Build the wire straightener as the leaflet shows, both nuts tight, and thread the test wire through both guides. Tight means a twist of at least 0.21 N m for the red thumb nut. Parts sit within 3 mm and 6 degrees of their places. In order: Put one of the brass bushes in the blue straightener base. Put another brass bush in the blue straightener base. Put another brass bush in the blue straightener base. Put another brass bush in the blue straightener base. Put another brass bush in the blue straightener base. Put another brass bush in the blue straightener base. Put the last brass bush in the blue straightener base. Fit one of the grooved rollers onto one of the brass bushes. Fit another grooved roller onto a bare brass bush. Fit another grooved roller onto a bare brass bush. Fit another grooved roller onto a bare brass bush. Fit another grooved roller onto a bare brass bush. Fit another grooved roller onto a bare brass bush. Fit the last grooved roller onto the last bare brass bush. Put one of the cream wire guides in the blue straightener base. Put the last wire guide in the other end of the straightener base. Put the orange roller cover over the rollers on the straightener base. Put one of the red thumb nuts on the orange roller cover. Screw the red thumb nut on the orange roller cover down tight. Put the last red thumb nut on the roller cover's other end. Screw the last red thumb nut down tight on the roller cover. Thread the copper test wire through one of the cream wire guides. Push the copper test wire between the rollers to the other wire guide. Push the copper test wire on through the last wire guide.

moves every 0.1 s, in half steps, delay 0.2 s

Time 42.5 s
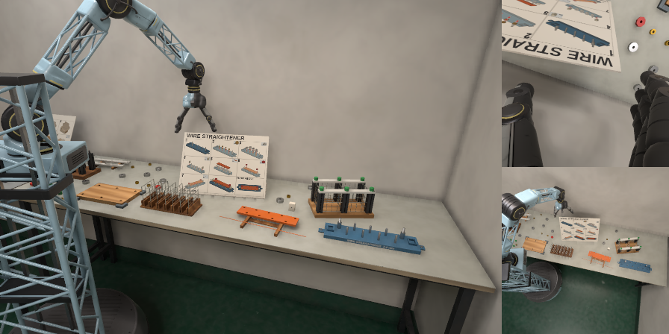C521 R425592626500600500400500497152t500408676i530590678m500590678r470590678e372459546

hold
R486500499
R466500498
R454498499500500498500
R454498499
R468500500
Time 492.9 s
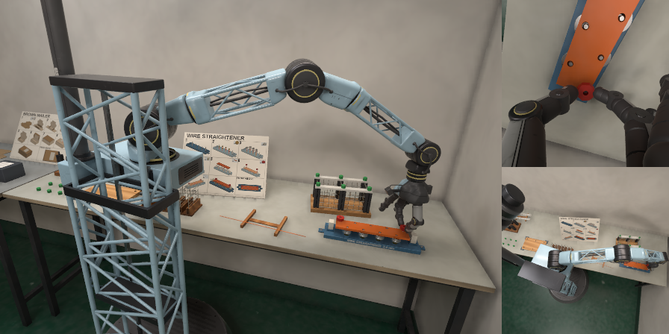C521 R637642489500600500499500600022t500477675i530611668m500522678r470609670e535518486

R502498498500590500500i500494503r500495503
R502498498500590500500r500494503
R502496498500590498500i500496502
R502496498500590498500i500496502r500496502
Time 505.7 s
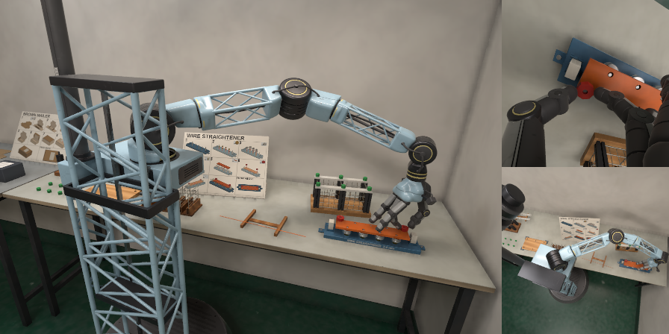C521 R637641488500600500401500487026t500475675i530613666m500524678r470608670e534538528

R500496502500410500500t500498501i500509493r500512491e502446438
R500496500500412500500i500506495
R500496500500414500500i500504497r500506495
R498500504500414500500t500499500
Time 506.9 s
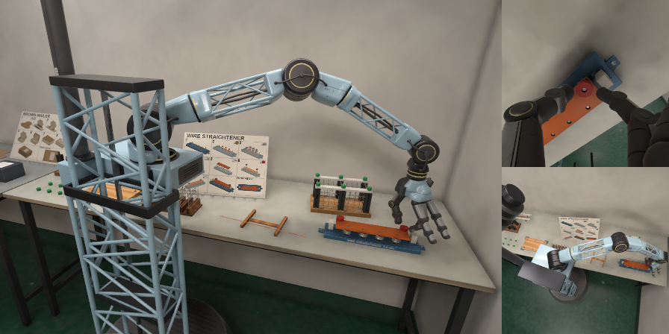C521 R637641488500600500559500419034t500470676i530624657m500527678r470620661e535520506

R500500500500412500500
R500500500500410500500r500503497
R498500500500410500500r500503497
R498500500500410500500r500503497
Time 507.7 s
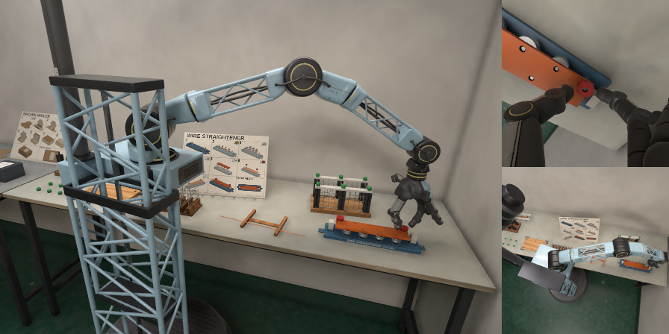C521 R637641488500600500591500542034t500470676i530624657m500527678r470617664e535518494

R500502498500432500500r500506495
R500500498500468500500r500506495
Rr500505496
Rr500505496
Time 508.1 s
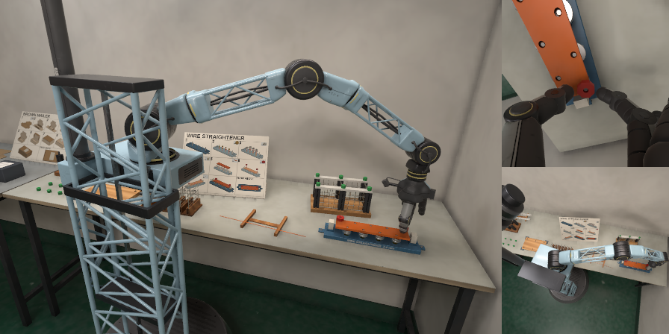C521 R637642488500600500555500584034t500470676i530624657m500527678r470618663e535518490

Rr500505496
Rt500503500m500497500
R498502502t500505500m500495500
Rm500495500
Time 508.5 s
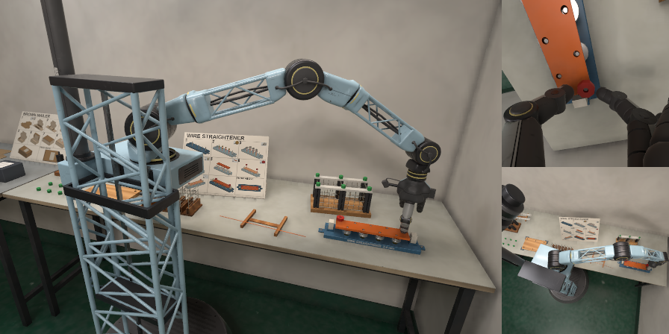C521 R637642488500600500554500584034t500470676i530624657m500527678r470623658e535518490

R498502502t500505500m500495500
Rt500505500m500499500
Rt500501500m500498499
R500500500500514500500t500505498i500498502m500490496r500496503
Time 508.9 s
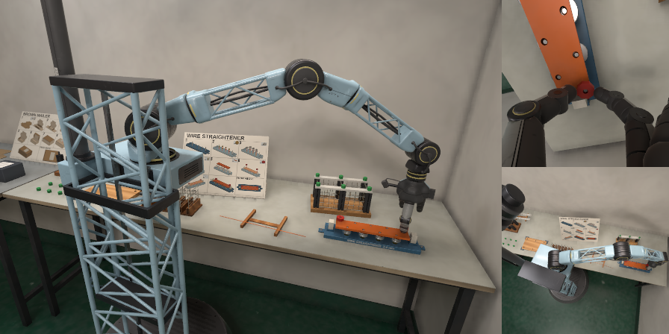C521 R637642489500600500554500584024t500476676i530624657m500522678r470625657e535518490

R500500500500540500500t500510496i500494505m500481493r500493506
R500500500500562500500t500512495i500492506m500479492r500493506
R500500500500578500500t500507497i500492506m500487495r500492506
R500500498500588500500t500504499i500492506m500493498r500492506
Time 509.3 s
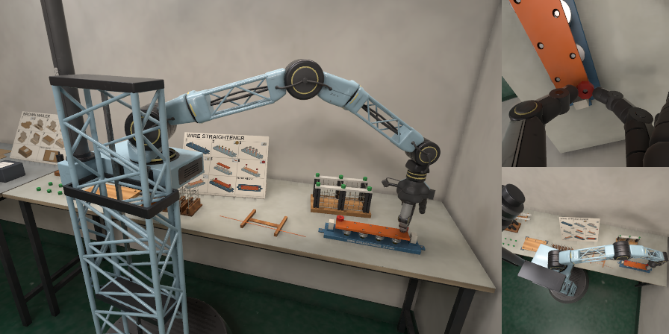C521 R637642489500600500570500571020t500477675i530620661m500520677r470620661e535518492

R498502498500592500500t500502500i500492505m500498500
R498504498502590500500i500496503m500497500r500496502
R498506498502590500500t500502499m500496499r500498501
R498506498500590502500i500499500m500495498r500498501
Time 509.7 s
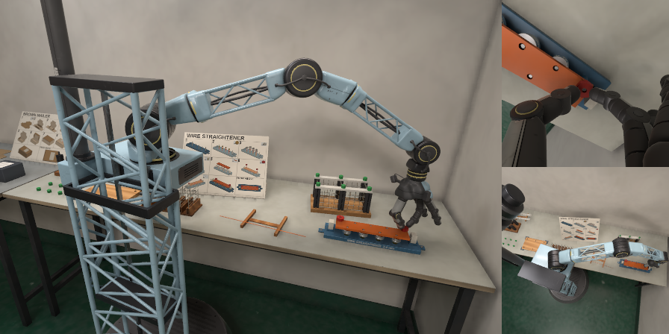C521 R637641488500600500599500512013t500480674i530610668m500516676r470612667e535518498

R498506500500590502500t500503499i500498501m500494498
R498506500500590500500t500504499i500497501m500493498r500497502
R498504500500590500500t500504499i500497502m500492498r500497502
R498504502500590500500t500505499i500497502m500491497r500496502
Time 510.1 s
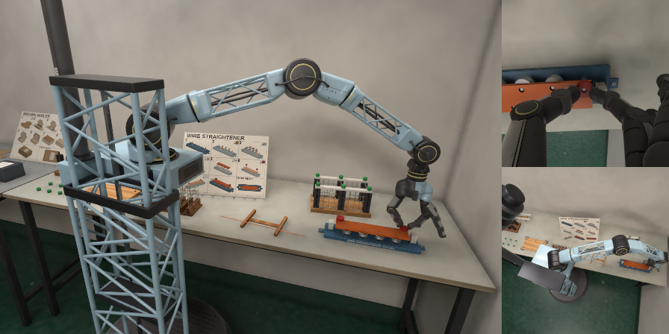C521 R637641488500600500584500446011t500480674i530609669m500515676r470609668e535520503

R498506502500588500500t500505498i500496502m500490496r500496502
R498506502500582500500t500505498i500496502m500489495r500496503
R500506502500572500500t500505498i500495503m500488495r500495503
R500506502500552500500i500495503m500488495r500494503
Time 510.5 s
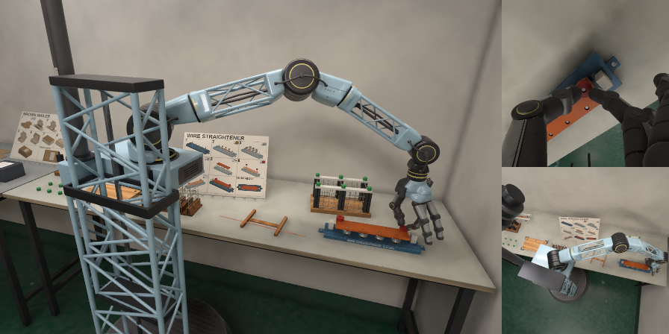C521 R637641488500600500532500405008t500483673i530604671m500515676r470605671e535522508

R500506504500524500500i500494503
Rt500504499i500495502r500495502
Ri500496502
hold
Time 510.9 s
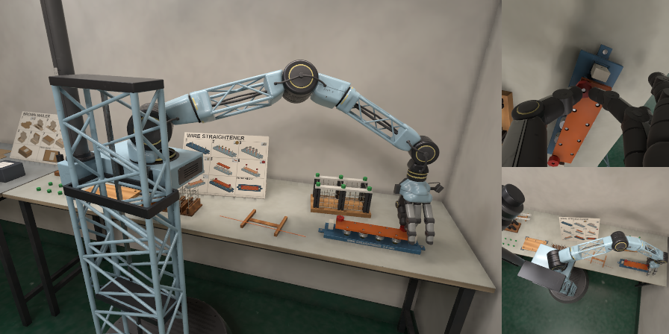C521 R637641488500600500501500400008t500484673i530598675m500515676r470598674e535522510

Rt500503499i500501500m500490496r500501500
R500504504t500497501i500512494m500498499r500512494
Rt500490502i500517491m500508501r500517491
R500502504t500487503i500516490m500512502r500523485
Rt500486503i500516489m500513502
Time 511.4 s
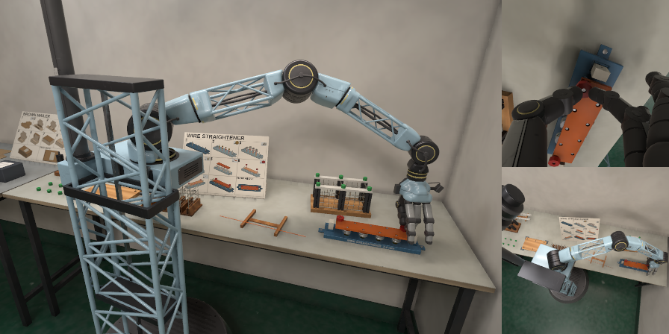C521 R637641488500600500502500400009t500484673i530603673m500515676r470603672e535522510

Rt500492502i500513490m500509502r500510491
R500498496500516500500t500497501i500509492m500503501r500505496
R500498496500546500500r500504497
R500500500500568500500i500502498
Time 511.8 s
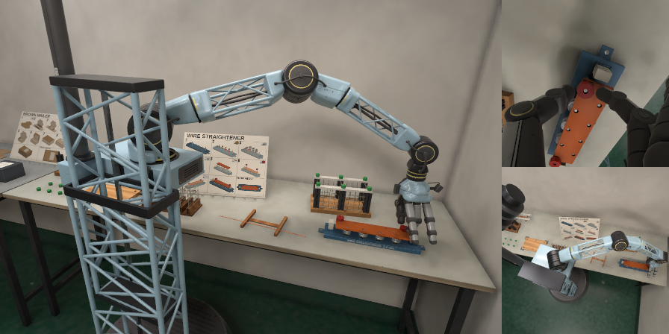C521 R637641488500600500500500400035t500470676i530622659m500528678r470621660e535523511

R498502500500576500500i500505496r500502498
R500502500500562500500
R500500500500532500500i500503497
R500500502
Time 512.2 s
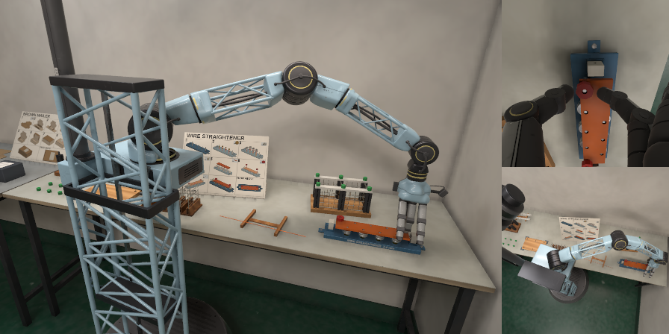C521 R637641488500600500452500412035t500470676i530624658m500528679r470625657e535525514

hold
hold
hold
hold
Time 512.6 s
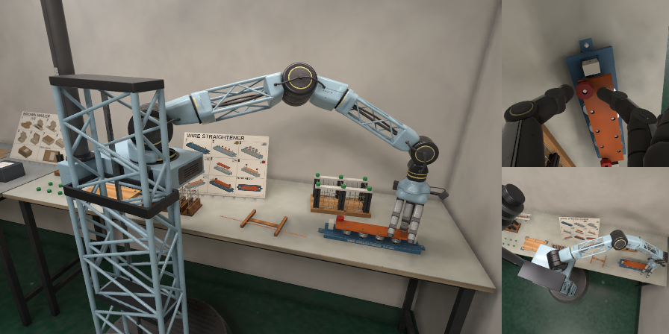C521 R637642488500600500445500416035t500470676i530625656m500528679r470625657e535525514

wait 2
R498508502t500504500m500496500
R498514502t500506500m500494500
R498512500t500506500m500494500
Rt500506500m500494500
Rt500502499m500497499
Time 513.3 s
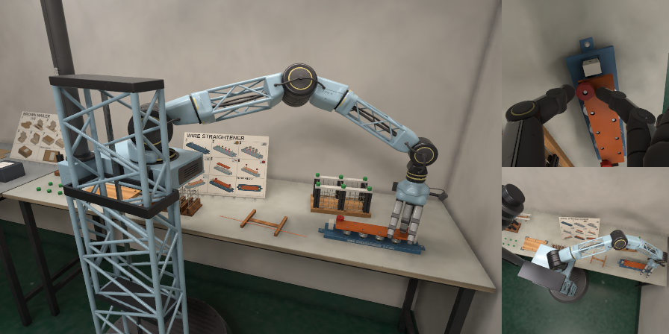C521 R637643488500600500446500416027t500474676i530625656m500524678r470625657e535526515

Rt500511496i500496503m500485494r500497503
Rt500520492i500493506m500472487r500493506
R500500500500504500500t500526488i500493506m500463481r500493506
R500500500500526500500i500492506r500492506
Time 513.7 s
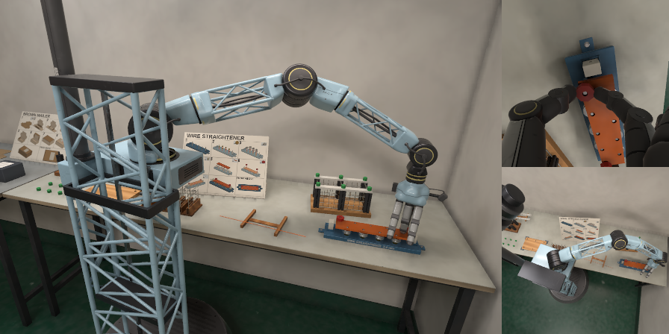C521 R637644488500600500446500416023t500476676i530623658m500521678r470623658e535526515

R500500500500550500500i500492506r500492506
R498498500500560500500i500492506r500492506
R498498500502562500500i500492505r500492505
R500500498502562500500i500492505r500492505
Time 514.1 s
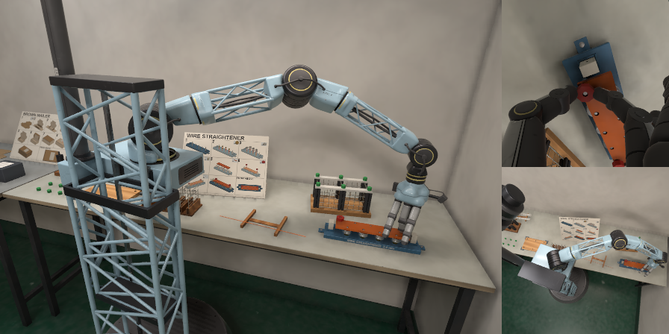C521 R637644488500600500426500432021t500477675i530613666m500521677r470613666e535528516

R500500500500562500500i500492505r500493504
R498498500500562500500i500492505r500493504
R498500500500558498500i500493504
R500500500500538498500r500495502
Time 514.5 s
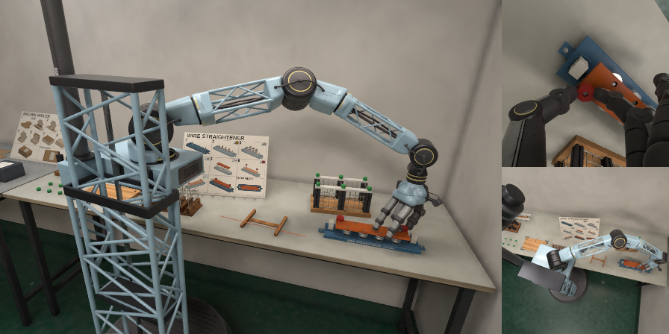C521 R637644488499600500404499472021t500477675i530603672m500521677r470604672e535530519

hold
R500500500500504500500i500498500r500497501
Rr500496501
Rt500519493m500471488r500498501
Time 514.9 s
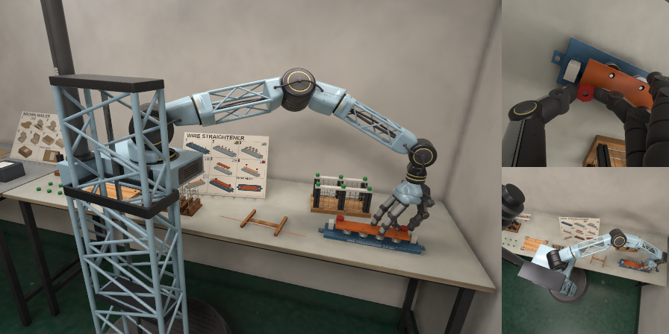C521 R637644488500600500400500493022t500476675i530597675m500521677r470597675e535530520

R500498500t500507498i500501500m500490497r500501500
Rt500499500m500500501r500503499
R500498500i500501500m500500499
R500496500t500499500m500500499
R500496500m500500499
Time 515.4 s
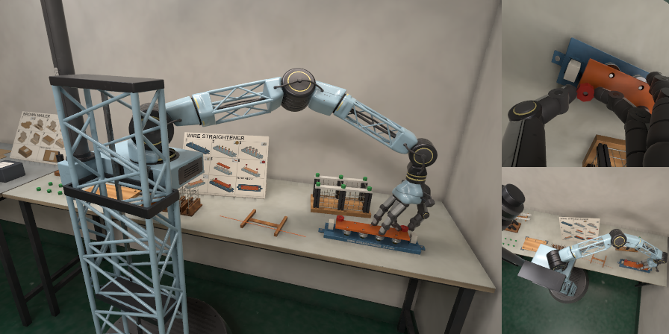C521 R637643488500600500400500494026t500474676i530598675m500523678r470597675e535530520

R498492500t500498500m500502500
R498482500t500494499i500509495m500505500r500509495
R500472500t500493499i500517490m500505500r500517490
R500470500t500496500i500516490r500516490
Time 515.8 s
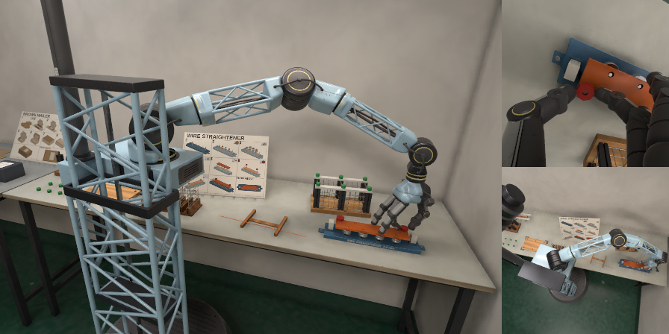C521 R637642488500600500400500494031t500472676i530600674m500526678r470600674e534528520

R500474500i500515489r500515489
R500484500i500511491r500511491
Ri500508493r500508493
Ri500505496r500505496
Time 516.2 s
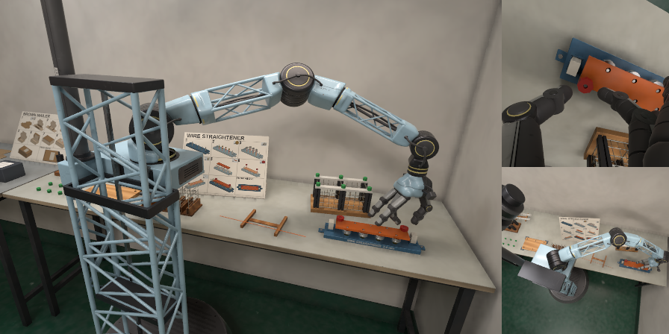C521 R637636488500600500400500494038t500468676i530620661m500529678r470619661e534525520

hold
R498494500t500501500m500499500
R498474500t500505500m500496500
R500454500500498500500t500508500m500492500
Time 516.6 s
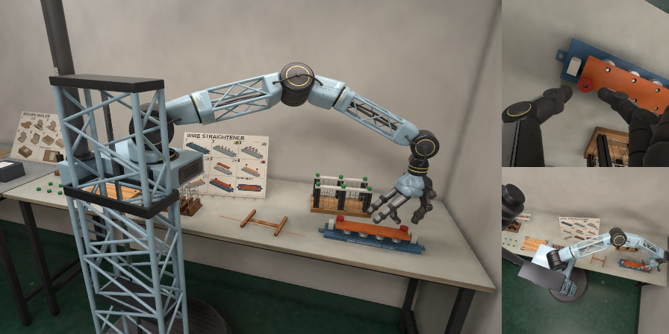C521 R637636488500600500400500494038t500468676i530625657m500529678r470625657e534525520

R500446500500486500500t500510500m500490500
R500446500500472500500t500506499i500498502m500491498r500498502
R500446500502464502500t500501500i500500499m500500501r500501500
R498446500502462502500t500502501m500500501
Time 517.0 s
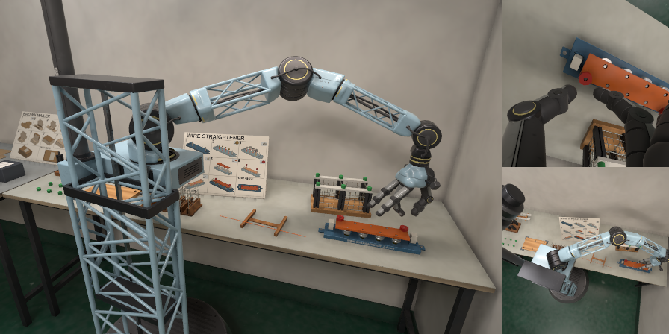C521 R637625488500600500401500484019t500477676i530624657m500519677r470624657e532519520

R494450500502462500500t500504499i500500499m500494498r500499501
R484454505500464500500t500514495i500499501m500478491r500496504e486464505
R475462510500464502500t500501500i500505496m500499500r500501499e481462513
R465472512500462502500i500504497m500507503
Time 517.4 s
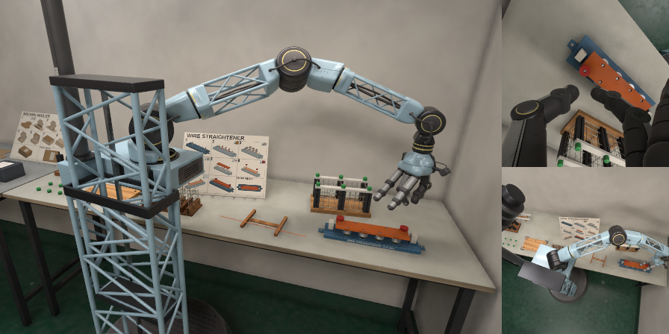C521 R635614489500600501410500456007t500482674i530619662m500511675r470623659e529511518

R459482513502462502500i500505496
R455488515502464502500m500505502r500501499
R455494517500464502500
R457498517500462502500i500502498
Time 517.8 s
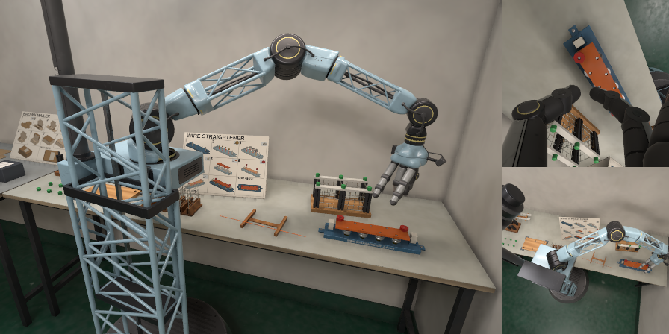C521 R627610492499600502426501432015t500480676i530623658m500518678r470625657e524501521

R457500515500462502500
R457498515500464502500
R457498515500464502500
R457500515500464502500
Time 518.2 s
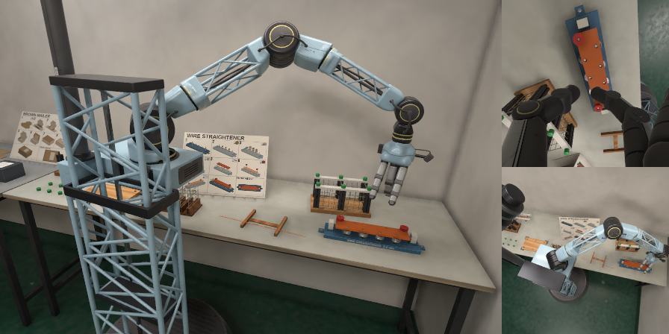C521 R617610495498600502449500414016t500480676i530623659m500518678r470625657e518492523

R457500515500464502500
R457498515500462502500
R457498515500462502500
R459500515500464502500
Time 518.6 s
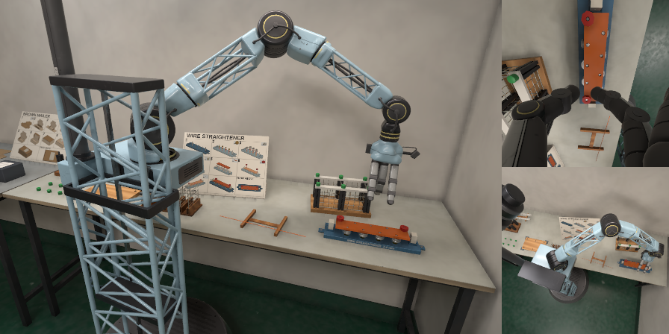C521 R609610498497600501471500404016t500480676i530623659m500518678r470625657e514486523

R459500515500464504500
R459498515498462502500
R459498515498462502500
R459498515500464502500
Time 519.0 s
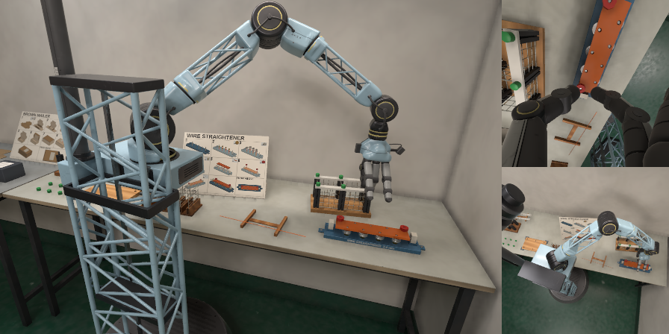C521 R599610501495600500504500400016t500480676i530623659m500518678r470625657e508478523

R459500515500464502500
R459500515500464502500
R459500515498462502500
R459500515498462502500
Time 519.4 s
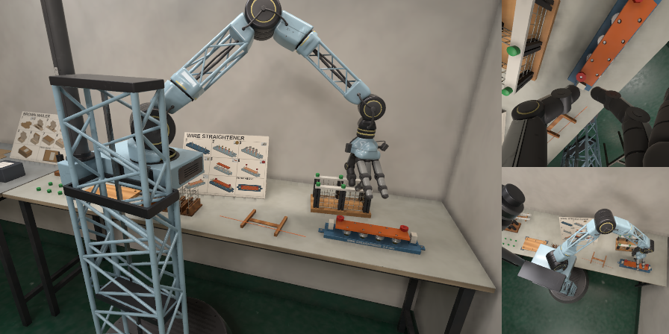C521 R590610504495600498531500405016t500479676i530623659m500518678r470625657e502472523

R459500515498464502500
R463498512500466502500
R474498508500478502500
hold
